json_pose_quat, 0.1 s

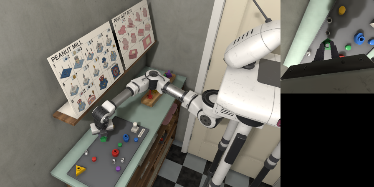R 746 226 86, 19 -18 -96, -70 -72 0, 20. Base. Camera 233 817 1015, 34 -69 -64, -90 -44 1
{"arm": {"position": [0.746, 0.226, 0.086], "rotation": [0.049, 0.918, -0.374, 0.123], "gripper": 0.020}, "base": [0.000, 0.000, 0.000]}

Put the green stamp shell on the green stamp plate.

{"arm": {"position": [0.739, 0.175, 0.104], "rotation": [0.051, 0.913, -0.386, 0.120], "gripper": 0.000}}
